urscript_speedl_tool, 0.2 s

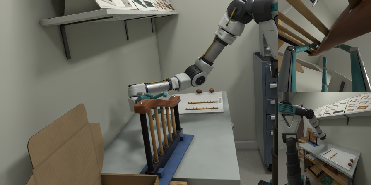R 33 302 995, 35 -29 -89, 10 -93 35, 58, tips 0 -40 200, 28 16 199, -29 17 199. Base. Camera 560, -4 25 97, 99 14 0

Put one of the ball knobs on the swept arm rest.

speedl(in_tool([-0.014, 0.008, -0.054, 0.15, 0.02, -0.09]), a=5)
rq_move(177)
set_thumb([0.000, 0.007, -0.001])
set_index([-0.005, -0.003, 0.000])
set_middle([0.005, -0.001, 0.000])
set_base([0.000, 0.000, 0.00])
